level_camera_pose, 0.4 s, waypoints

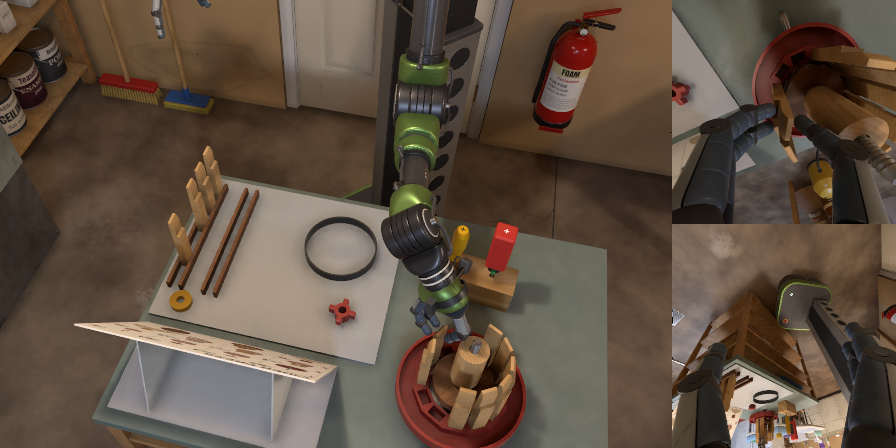R -395 1002 1429, 29 95 -11, 67 -12 73, 126, tips 0 -75 146, 12 74 147, -12 74 147. L 190 1051 555, 7 99 -8, 74 -11 -67, 21, tips 0 20 146, 12 -18 146, -12 -19 147. Base. Camera 1233, 0 80 60, 100 0 0
R401751607529595489567488573126t500500500i500500500m500500500 L547763389507599492574489433021t500500500i500500500m500500500 B500500500

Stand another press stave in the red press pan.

L541749391497598482580491440025t500502500i500497500m500498500
